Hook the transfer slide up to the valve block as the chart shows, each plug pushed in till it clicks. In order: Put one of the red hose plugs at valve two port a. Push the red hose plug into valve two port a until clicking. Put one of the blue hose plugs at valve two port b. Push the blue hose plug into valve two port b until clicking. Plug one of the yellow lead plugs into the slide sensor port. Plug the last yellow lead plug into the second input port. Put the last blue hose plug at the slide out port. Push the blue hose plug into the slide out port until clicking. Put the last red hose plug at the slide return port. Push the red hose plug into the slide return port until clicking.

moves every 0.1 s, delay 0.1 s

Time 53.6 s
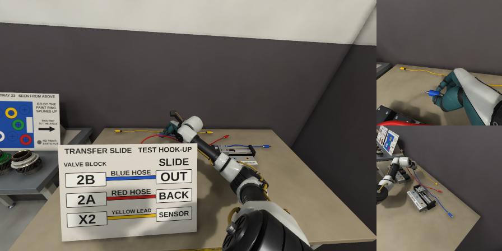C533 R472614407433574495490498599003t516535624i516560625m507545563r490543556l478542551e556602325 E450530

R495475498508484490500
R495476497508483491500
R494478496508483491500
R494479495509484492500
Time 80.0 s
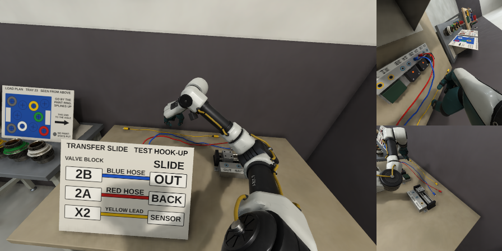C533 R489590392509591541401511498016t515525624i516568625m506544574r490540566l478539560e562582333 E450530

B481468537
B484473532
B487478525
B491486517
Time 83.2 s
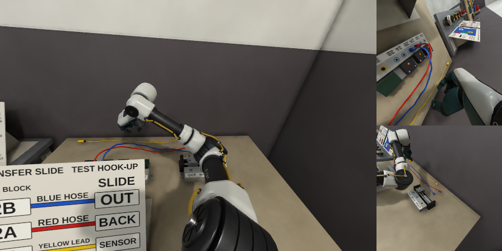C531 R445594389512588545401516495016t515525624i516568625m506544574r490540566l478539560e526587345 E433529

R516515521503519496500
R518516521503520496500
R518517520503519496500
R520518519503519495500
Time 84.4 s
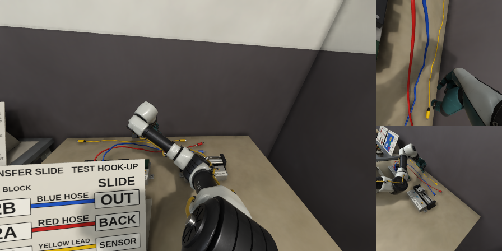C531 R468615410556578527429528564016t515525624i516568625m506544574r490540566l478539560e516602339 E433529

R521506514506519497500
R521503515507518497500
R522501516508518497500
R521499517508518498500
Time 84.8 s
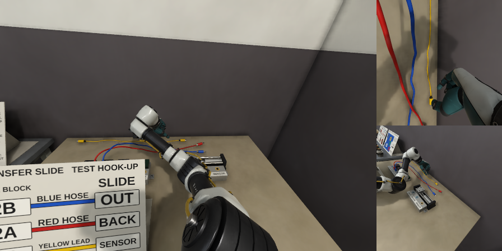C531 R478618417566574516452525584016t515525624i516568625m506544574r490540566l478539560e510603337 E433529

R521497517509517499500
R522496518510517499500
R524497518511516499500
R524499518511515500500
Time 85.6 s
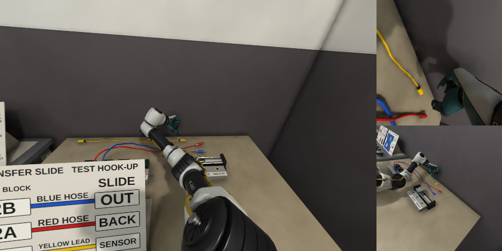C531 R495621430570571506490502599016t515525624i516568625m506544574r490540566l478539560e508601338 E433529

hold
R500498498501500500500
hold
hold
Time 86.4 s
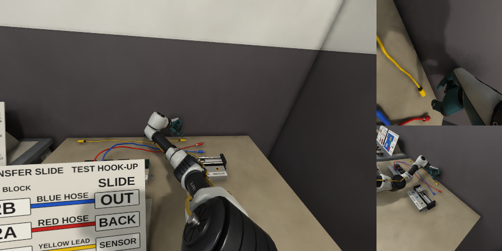C531 R498627431571570506492500600016t515525624i516568625m506544574r490540566l478539560e508602337 E433529

R503521500500500499500
R502519499
R502515498
R502511498
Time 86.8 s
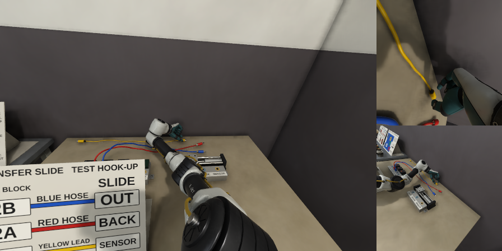C531 R498635432572570505492501600016t515525624i516568625m506544574r490540566l478539560e507604336 E433529

R502507498
R501503499
hold
hold
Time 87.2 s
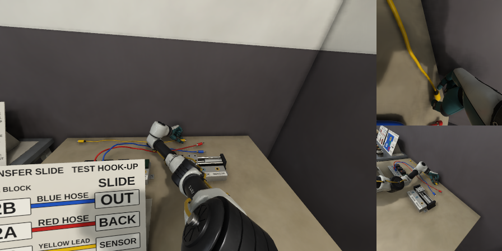C531 R499637432572570506492500600016t514525624i515568625m506544574r490540566l478539560e507605336 E433529

R501500498t501505500i500497500
hold
Rt501505500
Rt501505500i500496500
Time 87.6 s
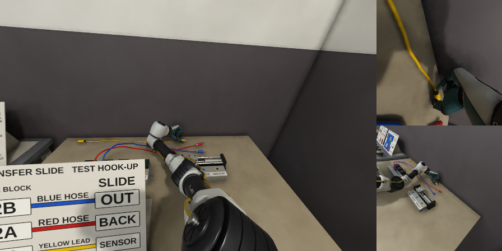C531 R499637432572570506492500600012t514529624i515567625m506544574r490540566l478539560e507605336 E433529

hold
Rt501504500i501495500
Rt501504500i501495500
Rt501505500i501494500
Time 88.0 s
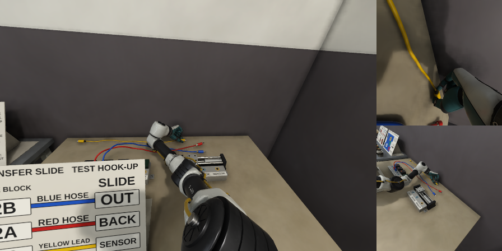C531 R499637432572569506492500600006t514533624i515565626m506544574r490540566l478539560e507605336 E433529

Ri501493500
Rt500505500i501492500
Rt501505499i501493498
Rt502513495i503485494m500500498r500500498l501500498
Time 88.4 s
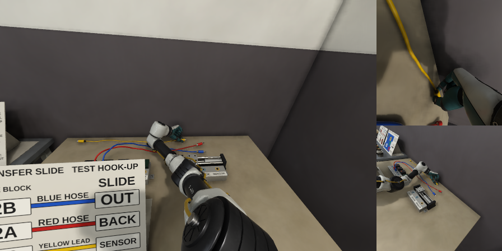C531 R499637432572569506492500600003t515535625i515562627m506544574r490540566l478539560e507605336 E433529

Rt502521491i504477490m500500497r500500497
Rt503522491i505476490m500500497l501501497
Rt503522491m500500497r500500497
R499497497i501476490m500500497r500500497l501500498
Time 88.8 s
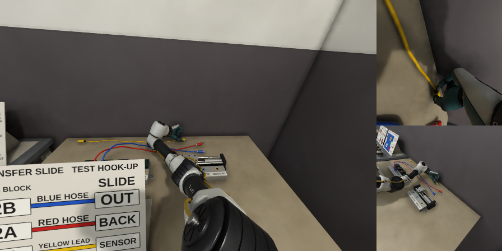C531 R499635433572569507492498600000t513537624i527558625m506544571r490540563l479540556e507605337 E433529

R498497496i493480492m500500497r500500497l500500498
R499488497t508517493i490488494m500500497r500500497l500500498
R501476499t504506498i496497498m500500497r500500497l500500498
R501479498t505500501i498499500m500500497l500501498
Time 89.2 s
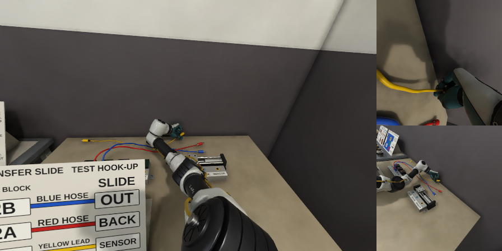C531 R499632432572570506492500600000t509551618i519545620m506544566r490540559l479540554e508604336 E433529

Rm500500497r500501498l500501498
Ri500498499
Rt508503500i500497499m500501498l500501499
Rt507498502i499502501r499501499l500501499
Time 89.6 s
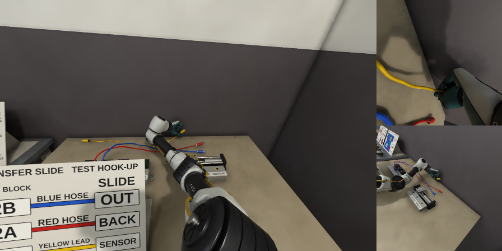C531 R499630432571570506492500600000t509550619i518545621m506545563r491541557l479541552e508603337 E433529

Rt504499501i500501501r500501499
Rt500500499i500500499m500499501r500500501l500499501
Rt500498500i500502500r500499501l500499501
Rt501496500i500504500
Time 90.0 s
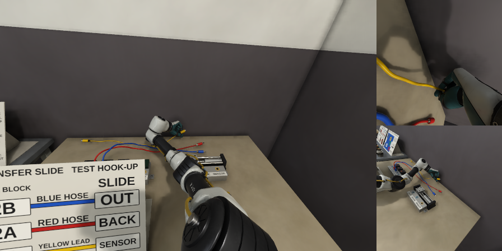C531 R499630432571570506492500600000t507550619i518546621m506545563r490541557l478541552e508603337 E433529

Rt503485503i499513502m500500502r500500502l500500502
Rt505481505i498518504m500499505r500498503l500500503
Rt506481505i497518504m500500503r500499506l500499503
Rt505488503i498510502m500500507l500500503
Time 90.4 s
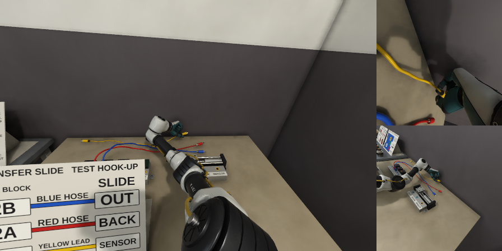C531 R499630432572570506492500600006t511532623i517563624m506544567r490539561l478540555e508603337 E433529

Ri499505501
Rt502497501i499503501m500500505r500500502l501500502
Rt501498500r500501502l501499503
Rm500500502l500500501
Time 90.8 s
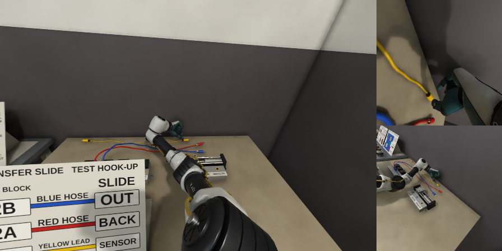C531 R499630432572570506492500600015t515526624i515569626m506544573r490540565l479540558e508603337 E433529

R501494498l500500501
R501487498l500499501
R501482499
R501480499
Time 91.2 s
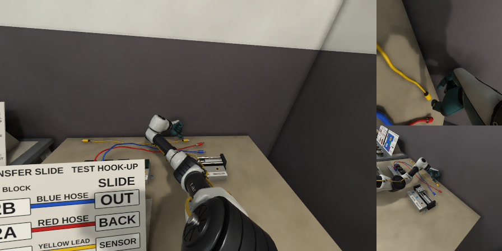C531 R499627432571570506492500600016t515525624i515569626m506544574r490540566l478539559e509603337 E433529

R501485499
R500491499
hold
hold
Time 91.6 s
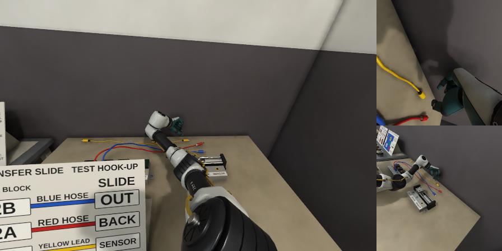C531 R499623432571570506492500600016t515525624i515569626m506544574r490540566l478539560e508601338 E433529

R501498498
R502499498500499499500
R505507498500498499500
R508516498501496500500
R510522498501495500500
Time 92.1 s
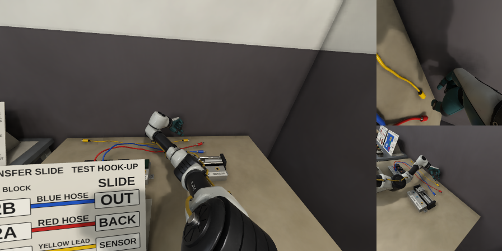C531 R499625432572569507490501599016t515525624i515569626m506544574r490540566l478539560e512602338 E433529

R511522498500496500500
R509519498500497500500
R507516498
R504512498500498500500
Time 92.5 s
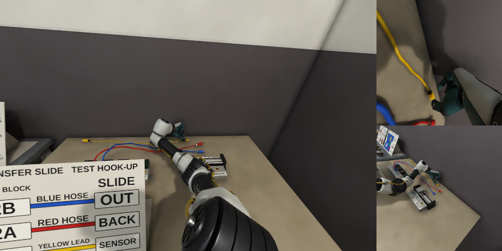C531 R503633432572569511485500599016t515525624i515569626m506544574r490540566l478539560e516605337 E433529

R503508498
R502503498
hold
hold
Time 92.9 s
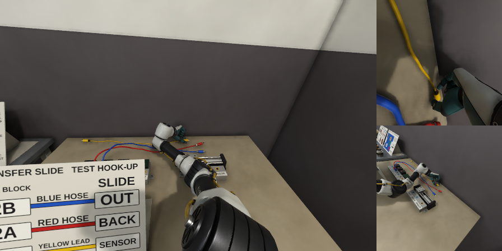C531 R504637432572569512483500599016t515525624i515569626m506544574r490540566l478539560e518606336 E433529

Rt500504501i500494500
hold
Rt501505500i501493500
Rt501506499i501492499
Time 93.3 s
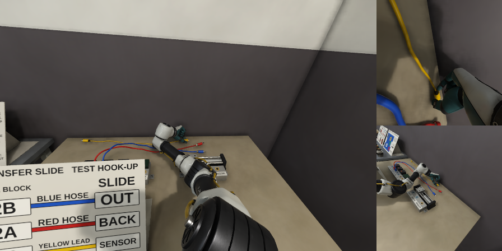C531 R504637432572569512483500599011t514528625i515565626m506544574r490540566l478539560e518606336 E433529

Rt501506499i501492499
Ri501492500
Rt500501500i501495500
Rt501506498i502491497m500500499r500500499l501500499
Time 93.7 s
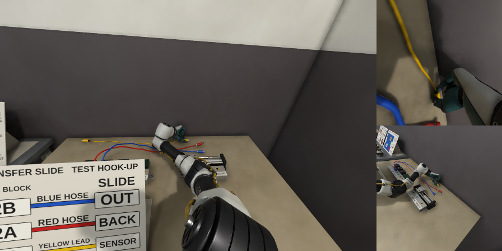C531 R504637432572569512483500599005t515532624i515560627m506544574r490540566l478539560e518606336 E433529

Rt502515495i503483493m500500497r500500497l501500497
Rt502522492i504477490
R501499497i504479490m500500497r500500497l501500497
R500495497t502522492i503477490m500500497r500500497l501501497
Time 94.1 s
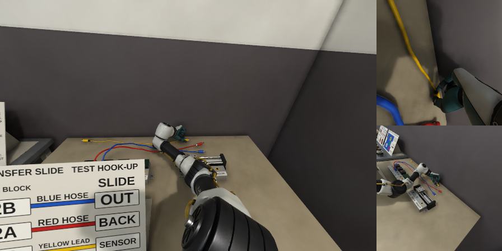C531 R504636433572569512483500599002t515534624i519559626m506544572r490540563l479539557e518606336 E433529

R499491497t504521492m500500497
R500480499t505518494i502481493m500500497r500500497l500500498
R501476498t504512497i500488496m500500497l500500498
R501481498t503509497i499490496m500500497r500501497l500500498
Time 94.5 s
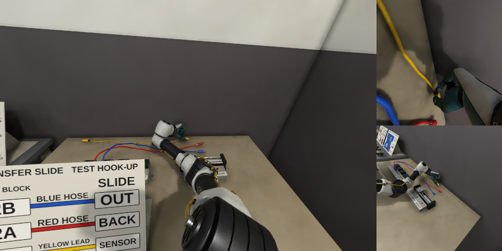C531 R504631432571569512483500599003t515534624i518559626m506544567r491540559l479539554e520604337 E433529

Rm500500497l500501498
R500497499t502510497m500500497r499501498
Rr499501499l500501499
hold
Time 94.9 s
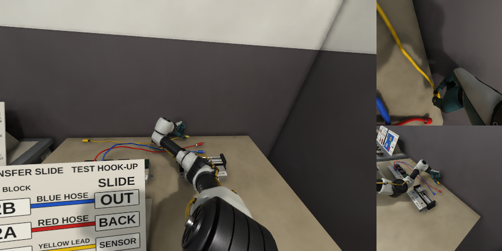C531 R504630432572569512483500599004t516533624i516559625m507544564r490541557l479541552e520603338 E433529

Rm500501499r500501499l500501499
R501493496501502502500t501515495i502487495r500502499
R502485494501504504500t502516495i503486495
R502482491502507507500
R500486488503510510500
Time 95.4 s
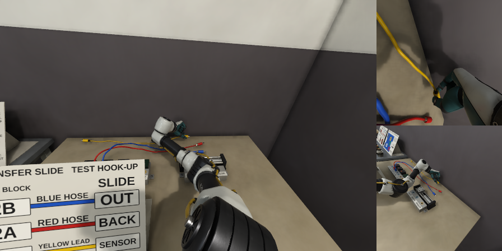C531 R504627431570571510487499599004t516533624i516558625m507545563r490543556l478542551e523601338 E433529

R498492487504512512500
R495494487505512513500
R492493489507511514500
R489491490508510514500
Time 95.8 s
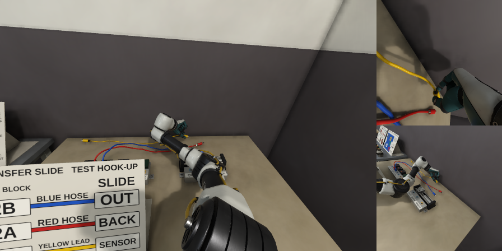C531 R502625427560580505501493600003t516533624i517559625m507545563r490543556l478542551e525600339 E433529

R487488492509509515500
R485486494510508514500
R483483495510507515500
R481481496510505515500
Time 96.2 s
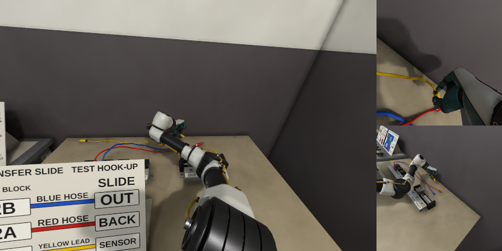C531 R497622424544589509515482597003t516533624i517559625m507545563r490543556l478542551e529598340 E433529

R480478496511504515500
R480476496511503514500
R481475497510502513500
R482477497509501512500
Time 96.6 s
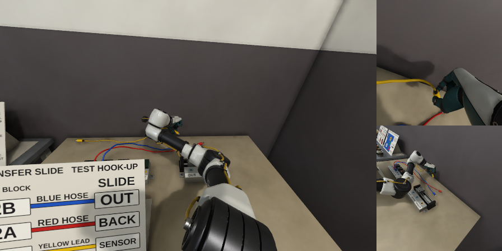C531 R487613424525594522527471592003t516533624i517559625m507545563r490543556l478542551e530595341 E433529

R487483497507500509500
R494490498
hold
R500498499
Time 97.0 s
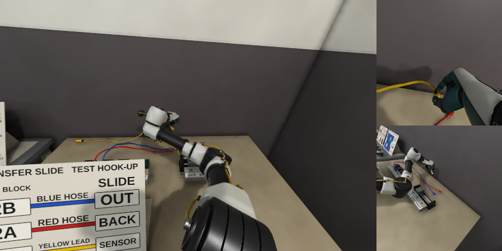C531 R483608424515594530530467589003t516533624i517559625m507545563r490543556l478542551e531594341 E433529

hold
hold
hold
hold
B500501498
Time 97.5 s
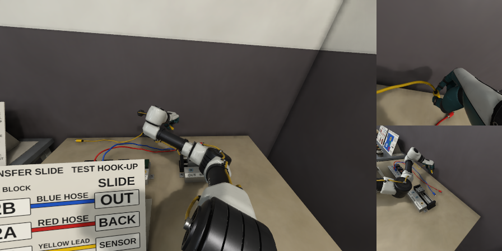C531 R482608424515594530530467590003t516533624i517559625m507545563r490543556l478542551e531594341 E433529

Rt503515495i501485495 B499507488
B498518471
B496530453
B496538442
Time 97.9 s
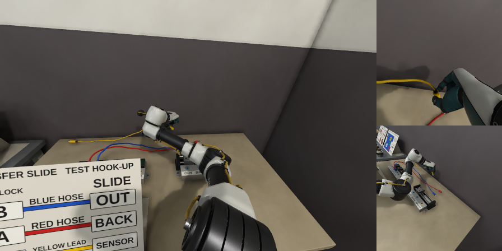C532 R482609423515594529530468590003t516533624i516559626m507545563r490543556l478542551e529594341 E433529

B496542436
B496540439
B496532450
B497520467
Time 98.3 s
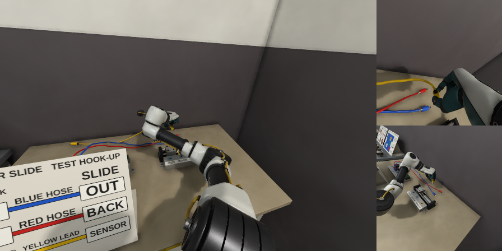C531 R482607424515594530530467589003t517533624i516559626m507545563r490543556l478542551e531594343 E433529

B499509484
B497509485
B492518471
B488529452
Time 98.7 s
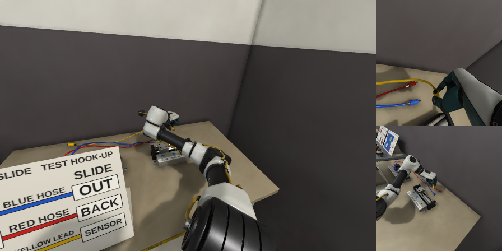C532 R483610423515595529530468590003t517533624i516559626m507545563r490543556l478542551e532594338 E433529

B485537440
B484540435
B485538440
B488530451
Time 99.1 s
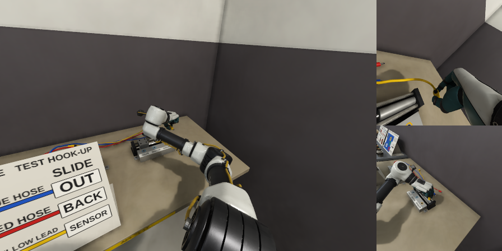C531 R482607424515594530530467589003t517533624i516559626m507545563r490543556l478542551e530594343 E433529

B493519468
Rt501515495 B497508486
hold
hold
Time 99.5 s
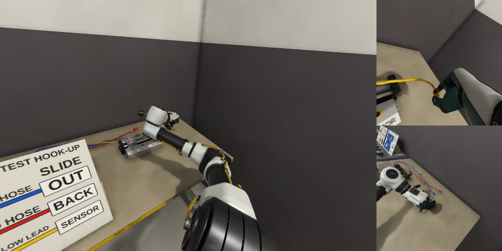C531 R483608425515594530530467590003t517533624i516559626m507545563r490543556l478542551e531594342 E433529

hold
hold
hold
hold
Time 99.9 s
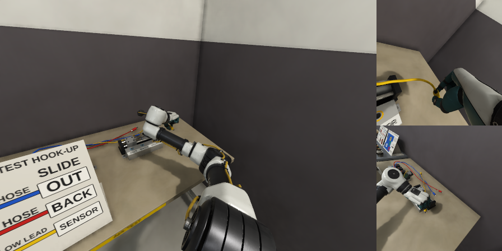C531 R482608424515594530530467590003t516533624i516559626m507545563r490543556l478542551e531594341 E433529

hold
hold
hold
hold
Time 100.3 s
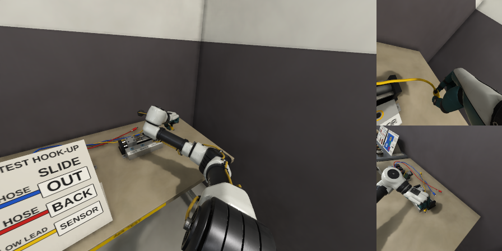C531 R482608424515594530530467590003t516533624i516559626m507545563r490543556l478542551e531594341 E433529

R500497498
hold
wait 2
Rt500515495
hold
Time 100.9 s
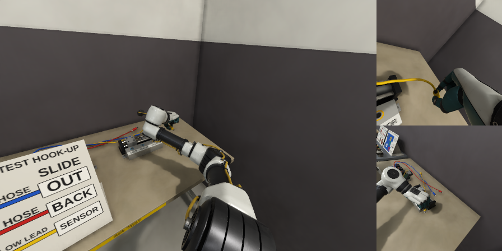C531 R482608424515594530530467590003t516533624i516559626m507545563r490543556l478542551e531594341 E433529

R498499497500500501500
R491501493501501506500
R482503488502502511500
R475505484503503516500
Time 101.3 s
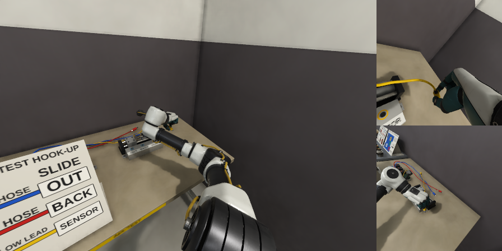C531 R479609422509595531533468589003t515534624i516559626m507545563r490543556l478542551e530596340 E433529

R471506482503503519500
R471505481503504520500
R472504480502505520500
R475503481502506520500
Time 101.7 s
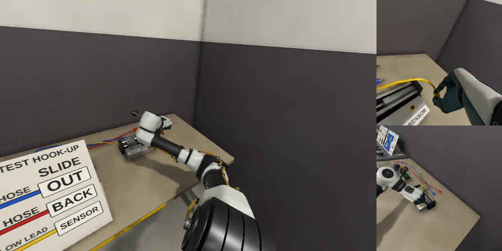C531 R467612415486593534545475585003t515534624i516559626m507545563r490543556l478542551e527602338 E433529

R477502482502506520500
R481502484502507520500
R486501488501508519500
R495501495502510517500
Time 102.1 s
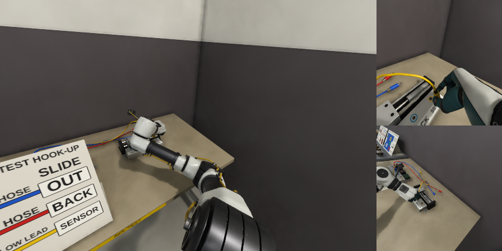C531 R458613410466585539559487580003t515534624i516559626m507545563r490543556l478542551e526606335 E433529

R505500504503513515500
R516494514505515512500
R522489520506515510500
R518492517506513510500
